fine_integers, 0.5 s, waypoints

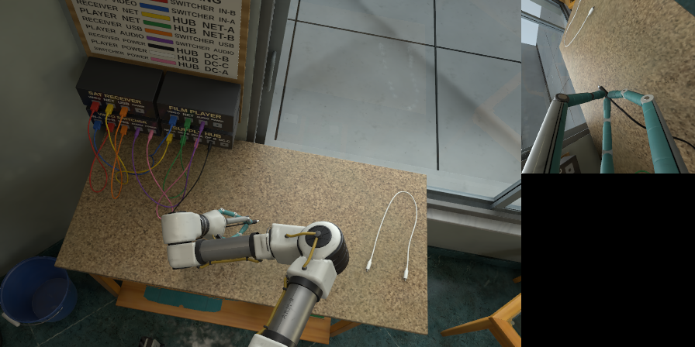R 538 -179 155, 38 -56 -73, -16 74 -65, 6, tips 0 -13 200, 7 2 199, -7 2 199. Base. Camera 83 -175 1419, 45 -2 -89, 12 -99 8
53829,-17874,15504,-4100,26301,-9472,585,0,-1318,19958,749,177,19925,-693,155,19915,0,0,0

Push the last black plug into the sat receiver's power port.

57642,-6088,21328,-7208,23722,-7217,226,0,-1303,19955,-523,-8,19521,538,-29,19498,-3,2,1
